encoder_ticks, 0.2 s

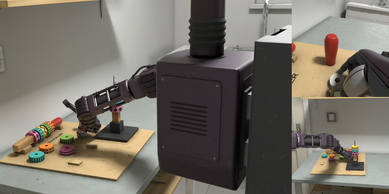R joints 75 34 -102 54 38 -63 146, 673 -348 26, 54 0 -84, 1 -100 0, 16, tips 13 20 104, 13 59 105, 5 37 57, -8 34 51, -18 34 47. Torso joints 661. Base. Camera -188 607 541, 50 -82 -29, -86 -51 -2
2899,2429,886,2658,2481,1327,3714,16,13,20,104,13,59,105,5,37,57,-8,34,51,-18,34,47,661,0,0,2048

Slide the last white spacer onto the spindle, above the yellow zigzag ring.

2942,2479,891,2743,2488,1305,3681,0,13,23,103,13,57,104,5,37,57,-8,35,50,-18,34,46,662,0,0,2048
